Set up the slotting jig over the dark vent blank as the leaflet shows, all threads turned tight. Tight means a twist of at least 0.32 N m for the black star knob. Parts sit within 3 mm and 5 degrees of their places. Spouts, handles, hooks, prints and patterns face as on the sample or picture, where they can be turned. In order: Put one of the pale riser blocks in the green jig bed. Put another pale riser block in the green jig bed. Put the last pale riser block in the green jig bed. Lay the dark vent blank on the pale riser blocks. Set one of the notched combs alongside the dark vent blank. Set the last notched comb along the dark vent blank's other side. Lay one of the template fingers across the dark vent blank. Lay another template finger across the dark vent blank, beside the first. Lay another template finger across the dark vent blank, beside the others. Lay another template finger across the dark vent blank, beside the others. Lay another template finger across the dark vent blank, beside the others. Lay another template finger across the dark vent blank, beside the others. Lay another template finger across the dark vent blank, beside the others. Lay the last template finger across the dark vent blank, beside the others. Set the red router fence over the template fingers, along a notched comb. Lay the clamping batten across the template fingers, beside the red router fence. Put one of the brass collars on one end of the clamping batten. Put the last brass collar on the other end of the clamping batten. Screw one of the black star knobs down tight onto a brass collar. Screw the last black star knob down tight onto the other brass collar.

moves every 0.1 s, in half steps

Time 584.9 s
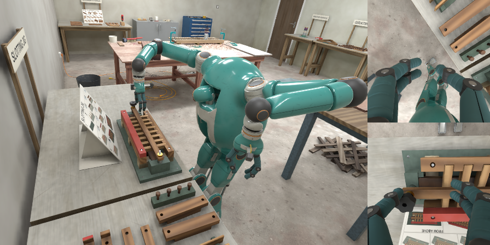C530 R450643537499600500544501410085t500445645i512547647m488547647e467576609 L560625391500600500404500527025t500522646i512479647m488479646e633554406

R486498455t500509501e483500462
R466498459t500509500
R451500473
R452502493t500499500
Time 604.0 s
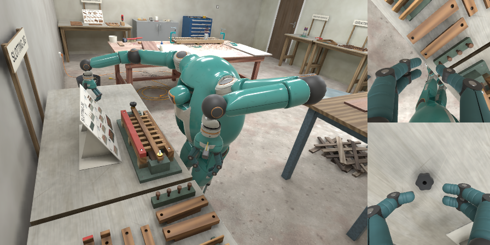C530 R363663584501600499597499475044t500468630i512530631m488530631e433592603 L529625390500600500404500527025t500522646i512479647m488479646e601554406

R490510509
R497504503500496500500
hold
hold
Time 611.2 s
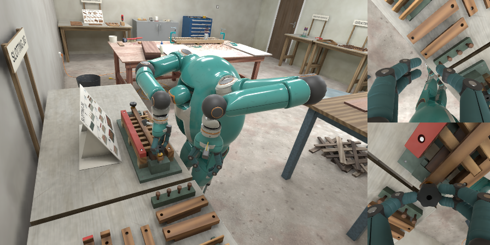C530 R487644438499600501534500594031t500475629i512523631m488523631e463584508 L529625390500600500404500527025t500522646i512479647m488479646e601554406

R500510500
R500508500
hold
hold
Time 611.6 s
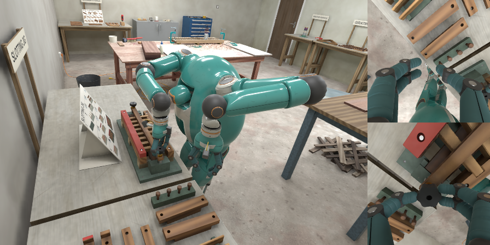C530 R488646438499600501534500594031t500475629i512523631m488523630e463584508 L529625390500600500404500527025t500522646i512479647m488479646e601554406

R499502502500546500500e497494501
R499502502500592500500
R499502502500610500500
R499502502500610500500e495498502
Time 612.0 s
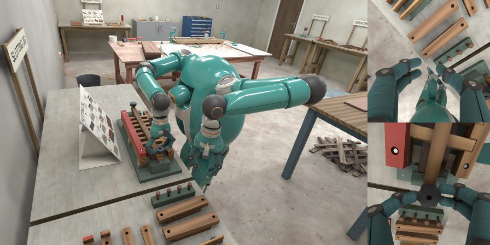C530 R488646438500600500583500556031t500475629i512523631m488523630e463584508 L529625390500600500404500527025t500522646i512479647m488479646e601554406

R500502500500610500500
R500502500500612500500
R500502500500612500500e497498503
R500502500500612500500
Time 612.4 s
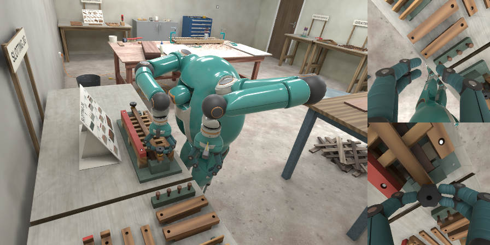C530 R488646438501600500597499477031t500475629i512523631m488523630e462584508 L529625390500600500404500527025t500522646i512479647m488479646e601554406

R500502500500612500500
R500502500500610500500e499496502
R498502499500610500500
R498502499500610500500
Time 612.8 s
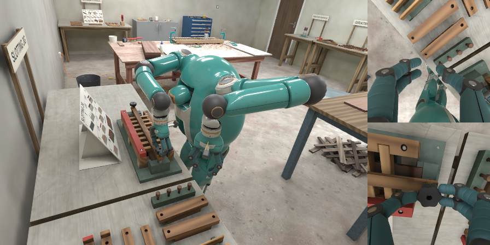C530 R488646438501600499550499413031t500475629i512523631m488523630e462583509 L529625390500600500404500527025t500522646i512479647m488479646e601554406

R498502499500612500500e500496500
R498502499500612500500
R498502499500610500500
R498502499500610500500e503494499
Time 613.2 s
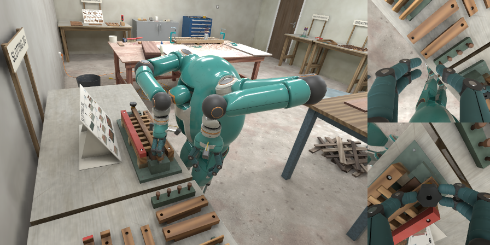C530 R488646438500600498480498402031t500475629i512523631m488523630e462582509 L529625390500600500404500527025t500522646i512479647m488479646e601554406

R497502501502610501500
R497502501502610501500
R497502501500610500500
R497502501500604500500e501494498
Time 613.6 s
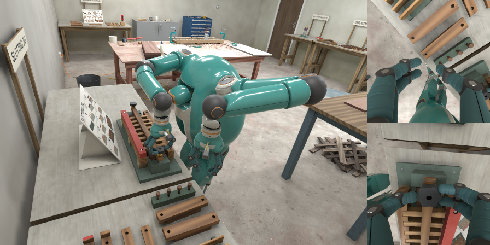C530 R488646438499600499410498456031t500475629i512523631m488523630e463582508 L529625390500600500404500527025t500522646i512479647m488479646e601554406

R497502501500566500500
hold
R497502501500504500500
hold
Rt500507498i500494498m500494497
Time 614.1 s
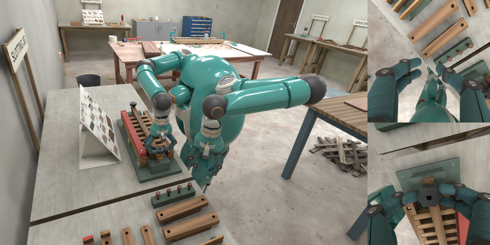C530 R488646438498600499403498475031t500475629i512523631m488523630e463581508 L529625390500600500404500527025t500522646i512479647m488479646e601554406

R497502501501494498500t500502499i500498499m500498499
R497500501501488498500t500499500i500501500m500501500
R497498501501484498500t500498500i500502500m500502500
R496496500501484498500t500497500i500504500m500504500
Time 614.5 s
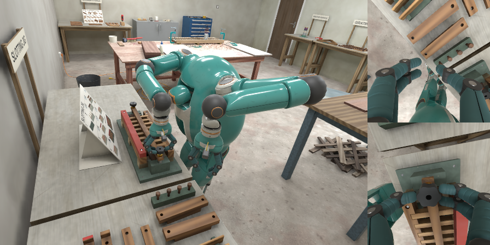C530 R488646438499600499405499470034t500473629i512524631m488524630e463581508 L529625390500600500404500527025t500522646i512479647m488479646e601554406

R492492499t500496500i500505500m500505500
R488488497t500491505i500513507m500512507
R487488495t500483514i500518516m500518516
R487490495t500479515i500517514m500517515
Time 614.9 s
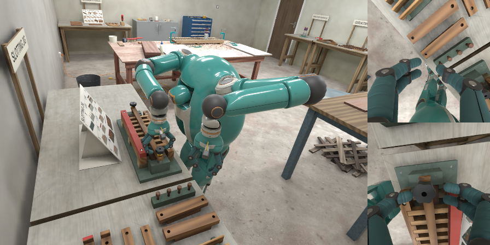C530 R486644437500600500406500465056t500463635i512536638m488536637e462580508 L529625390500600500404500527025t500522646i512479647m488479646e601554406

R487492495t500485511m500510509
R487494495t500495504i500504503m500504503
R487496495t500502501
R488500493t500504500
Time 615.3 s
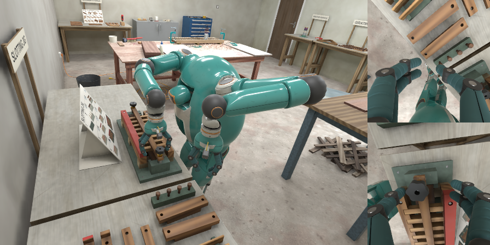C530 R483642436500600500406500465081t500448646i512547646m488546646e463580508 L529625390500600500404500527025t500522646i512479647m488479646e601554406

R491500479t500503499
R493500465
R484500461499500502500t500505500
R472500469t500507500
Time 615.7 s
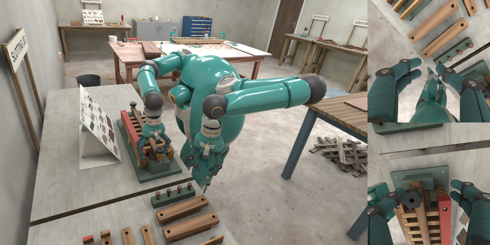C530 R481642430500600500407500464083t500447645i512547647m488547647e469581504 L529625390500600500404500527025t500522646i512479647m488479646e601554406

R459500483t500508500
R452502499t500509500
R451502518t500510500
R459502535t500507500
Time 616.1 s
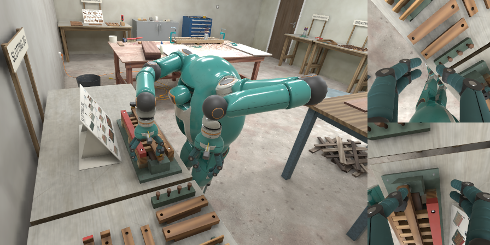C530 R475642427500600499406500466076t500453645i512547647m488547647e469582504 L529625390500600500404500527025t500522646i512479647m488479646e601554406

R479502545t500501500e444490535
R497500544t500498500
R515500537t500495500
R525502528t500495500
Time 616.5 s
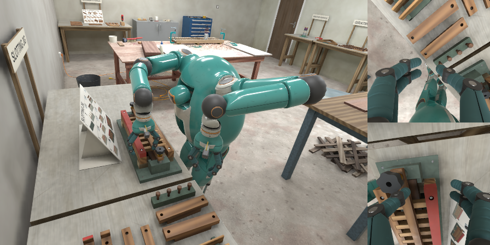C530 R471642437499600499406499465072t500458645i512547647m488547647e459580511 L529625391500600500404500527025t500522646i512479647m488479646e601554406

R537500516t500493500
R545500502t500491500
R544500484t500492500
R536500465t500493500
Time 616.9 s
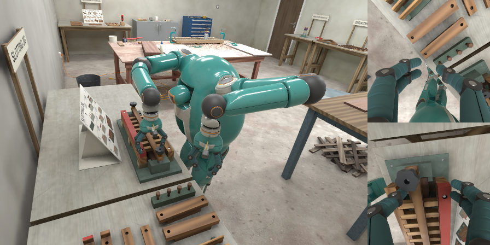C530 R479643439500600500407499464080t500450645i512547647m488547647e459580511 L529625391500600500404500527025t500522646i512479647m488479646e601554406

R519500456
R503500456t500501501
R486500461t500503501
R474500469t500506501
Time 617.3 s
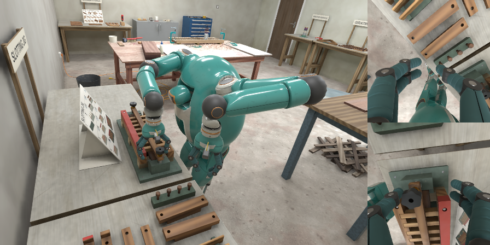C530 R481643431500600500407500464086t500444645i512547647m488547647e469581504 L529625390500600500404500527025t500522646i512479647m488479646e601554406

R462500482t500508501
R456500497t500510500
R454502517t500512500
R457502536t500511500
